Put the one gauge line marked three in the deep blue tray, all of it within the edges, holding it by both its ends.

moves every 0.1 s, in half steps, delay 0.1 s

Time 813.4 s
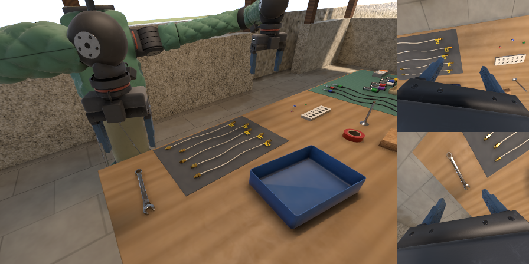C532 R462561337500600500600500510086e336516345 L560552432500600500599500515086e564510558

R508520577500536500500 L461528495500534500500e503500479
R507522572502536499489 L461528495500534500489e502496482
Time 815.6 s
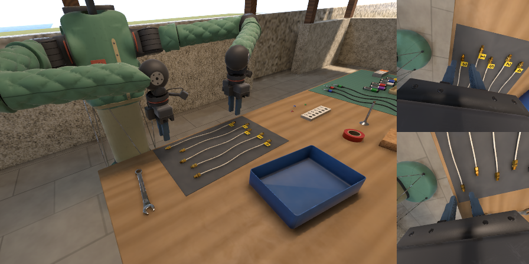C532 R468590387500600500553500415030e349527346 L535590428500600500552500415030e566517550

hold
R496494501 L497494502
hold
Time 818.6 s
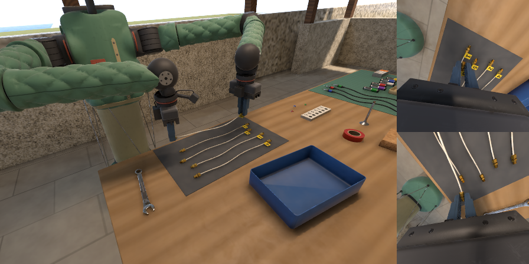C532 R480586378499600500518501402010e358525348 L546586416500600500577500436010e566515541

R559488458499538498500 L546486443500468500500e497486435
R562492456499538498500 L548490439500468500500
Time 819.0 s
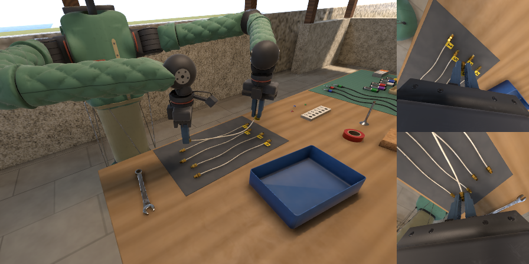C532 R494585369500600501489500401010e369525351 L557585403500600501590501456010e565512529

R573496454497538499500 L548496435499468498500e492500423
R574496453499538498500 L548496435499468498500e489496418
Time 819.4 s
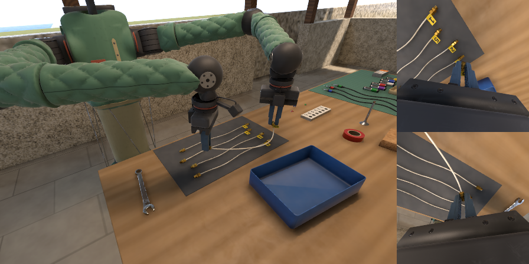C532 R511584358499600501461500408010e384525357 L568584388500600501598501479010e563511514

R574498460497538499500 L539498436499468498500e482506416
R571498462497538499500 L536498438499468498500
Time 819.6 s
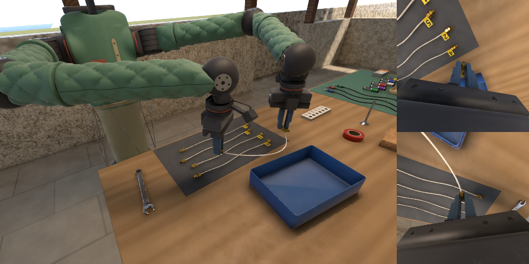C532 R517585355499600501452500412010e392525361 L571584383500600501599501488010e562510507

R571500465497538499500 L531498438499466498500
R568502469499538498500 L526500442499468498500
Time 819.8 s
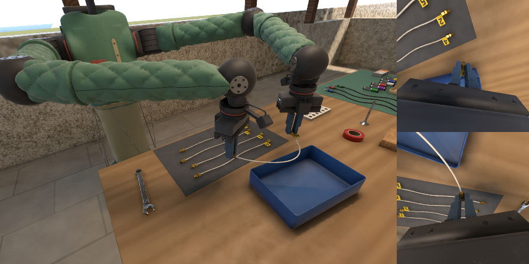C532 R525585351499600501440500420010e401526367 L576585376500600500600500500010e560511500

R564502474499538498500 L520502446499468498500
R559502477497538499500 L516502451499468498500e474514421
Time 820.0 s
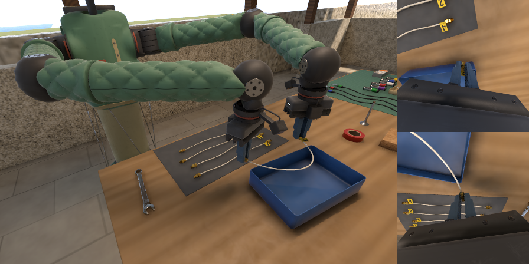C532 R535585347499600501426500432010e410527374 L579586368500600500599500516010e558512493

R549502484497534499500 L508498461499470498500
R536498493497528499500 L502494470499474498500
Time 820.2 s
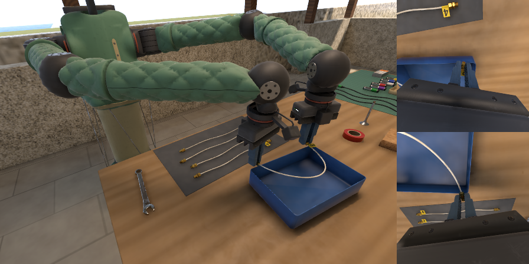C532 R540586345499600501420500440010e418527381 L580586365500600500597500524010e556512488

R516496499497518499500 L498494482
L497496495500496500500
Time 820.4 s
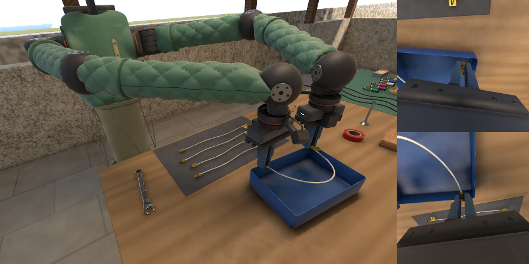C532 R544586344499600501414499448010e422527385 L581586362500600500595500532010e555512486

R494496502499500498500
hold
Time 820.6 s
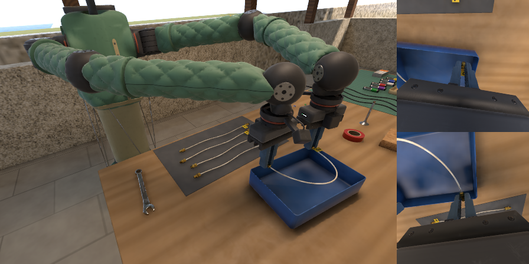C532 R544586344499600500414499449010e422527384 L580586361500600500594500533010e555512486

hold
R500522500 L502520496
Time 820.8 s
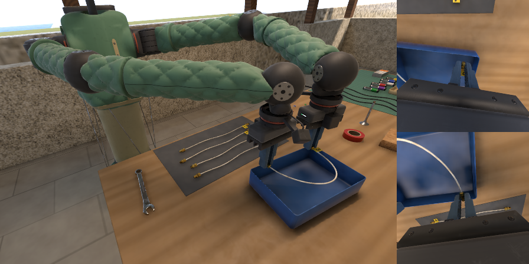C532 R544586344499600500414500449010e422527384 L580586361500600500594500533010e555512486

R502544496 L507542493
R501558497 L506558494
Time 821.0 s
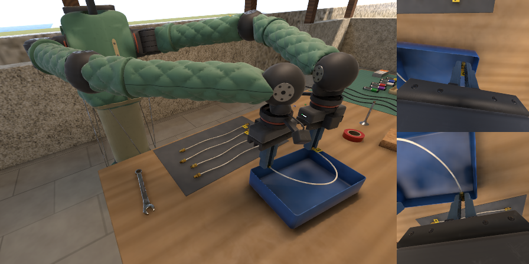C532 R544589344499600500414500449010e424530387 L581589361500600500594500533010e555515484

R496554501 L502554499e490536471
R492544506 L497542502
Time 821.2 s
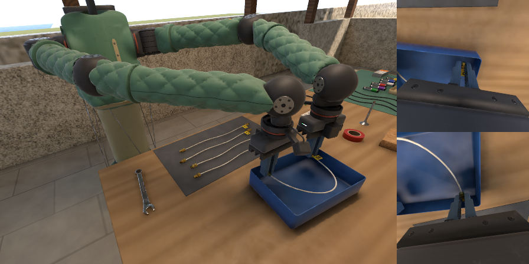C532 R545596343499600500414499449010e425534388 L582596360500600500594500533010e555518483

R492528506 L496524501
R492514506 L497512502
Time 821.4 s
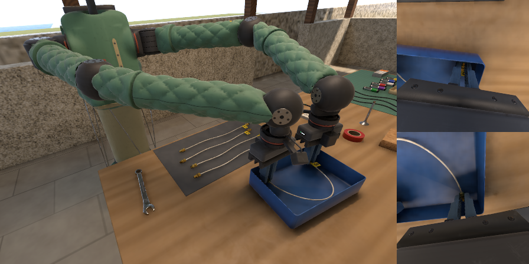C532 R545601343499600500414499449010e425535387 L582600360500600500594500533010e555519483

hold
hold
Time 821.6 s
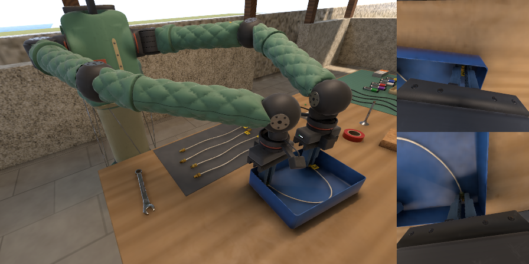C532 R545602343499600500414499449010e425536388 L582602360500600500594500533010e555519483

hold
R492494503500500500510 L496496501500500500510
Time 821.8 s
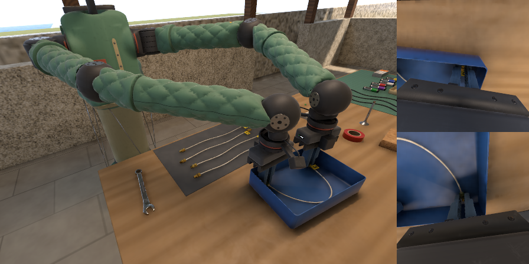C532 R545602343499600500414499449010e425536388 L582602360500600500594500533010e555519483

R491492501500502500512 L496494501501498497512
R493490500498516501500 L494492499501484497500
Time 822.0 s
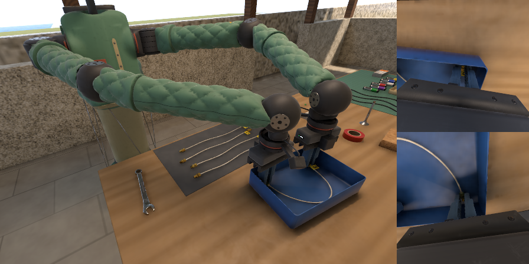C532 R545602343499600500413499451022e425536388 L582602360501600500594499535022e555519482

R493488500498532501508 L493488497501470497504
R494486502497538499500 L496486498502464499500
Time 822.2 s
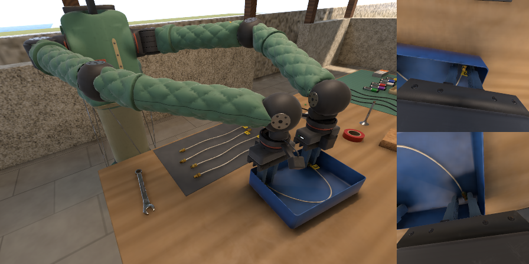C532 R545601342498600500407498463026e426535389 L581601359501600501589498546026e554519482

R493484500496538501504 L498484497503462498504e482504466
R493482500497538502500 L497482495502460496500e483502463
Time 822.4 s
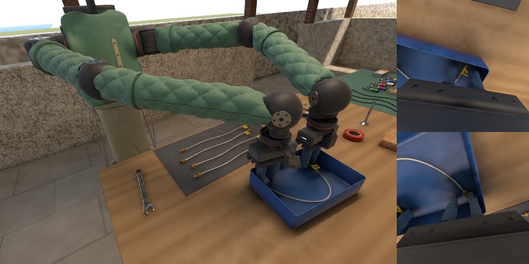C532 R545599342498600498403497476030e426534389 L581600359502600502581497559030e554518481

R493480500498538501500 L497478495502462496500e483504463
R490472499497538499500 L499470498501462497500e486504468
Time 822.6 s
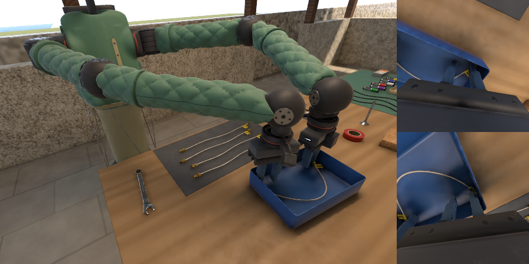C532 R545597341497600498400497490030e428534391 L581598358503600503572496569030e553516480

R487458502497536499500 L499458498501464497500e486496471
R487428502498522501500 L500428500502478499500
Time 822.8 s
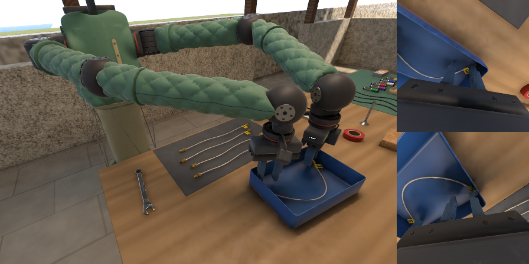C532 R545593341497600498400497503030e427532390 L582593358503600504562495578030e552514479

R491402504498508501500 L497400499500492500500
R491390508 L498390501500498500500e486474478
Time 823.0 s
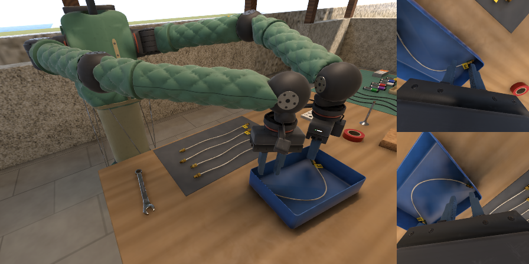C532 R545585341496600497400496504030e428526390 L582585358503600504562495579030e552510480

R489396509 L498396501e483474475
R488434508 L497430499e484488472
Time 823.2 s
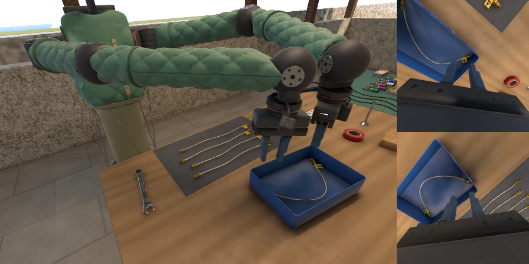C532 R545571341496600497400497504030e427520391 L582571358503600504561495579030e551505480

R489478505
hold
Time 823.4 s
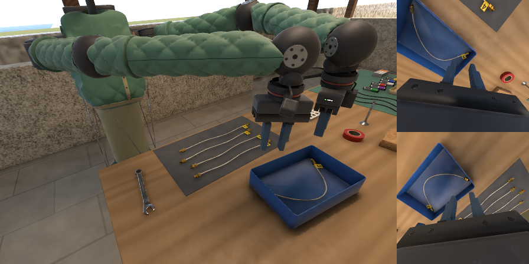C532 R544570341496600497400497504030e428519391 L582571358503600504561495579030e551504480

hold
hold
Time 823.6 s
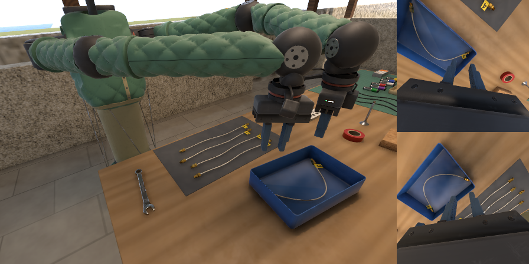C532 R545571341496600497400496504030e428519391 L582571358503600504561495579030e551504480

hold
hold
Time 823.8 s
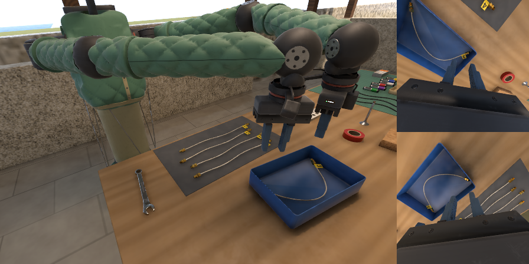C532 R545571341496600497400496504030e427519391 L582571358503600504561495579030e551504480

hold
hold
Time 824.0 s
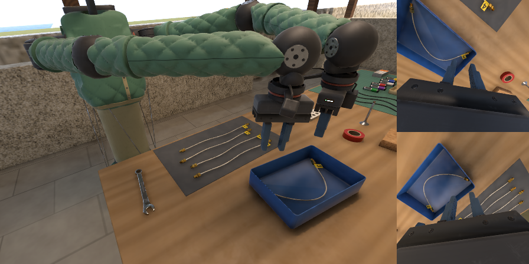C532 R545571341496600497400496504030e427519391 L582571358503600504561495579030e551504480

hold
hold
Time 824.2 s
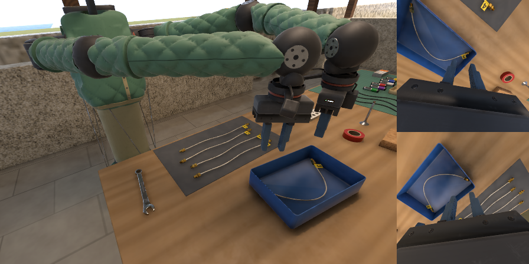C532 R545571341496600497400496504030e427519391 L582571358503600504561495579030e551504480

hold
hold
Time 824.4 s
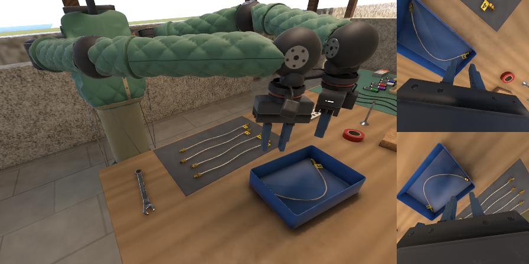C532 R545571341496600497400496504030e427519391 L582571358503600504561495579030e551504480

hold
hold
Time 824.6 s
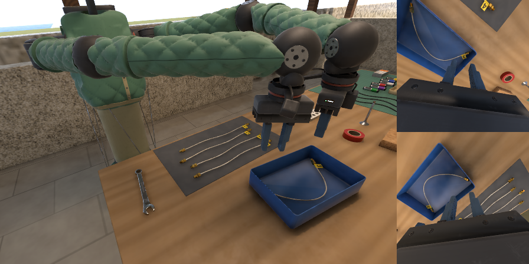C532 R545571341496600497400496504030e427519391 L582571358503600504561495579030e551504480

hold
hold
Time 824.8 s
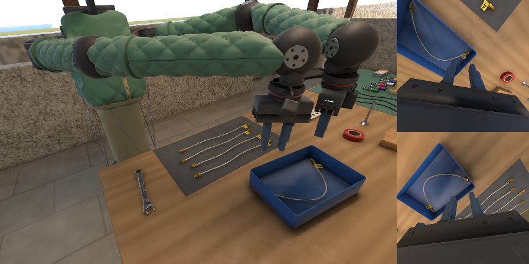C532 R545571341496600497400496504030e427519391 L582571358503600504561495579030e551504480

done
